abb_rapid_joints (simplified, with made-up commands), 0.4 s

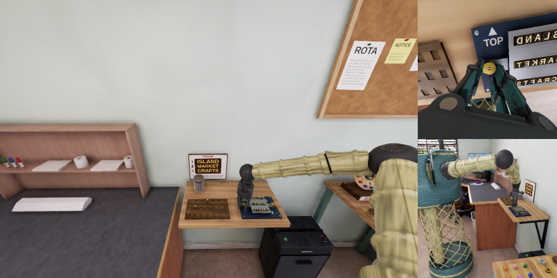R joints 116 60 43 113 -87 -63 -93, 651 -374 42, -1 1 -100, -65 -76 0, 24. Torso joints 716. Base. Camera 140 -26 728, 88 -24 -41, -26 -96 0
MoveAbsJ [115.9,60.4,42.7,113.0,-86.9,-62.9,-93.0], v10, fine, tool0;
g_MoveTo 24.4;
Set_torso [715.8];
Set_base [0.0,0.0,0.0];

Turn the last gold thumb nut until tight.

MoveAbsJ [116.2,58.7,42.1,111.7,-85.7,-62.5,-46.0], v30, fine, tool0;
g_MoveTo 0.0;
Set_base [0.1,0.0,0.0];
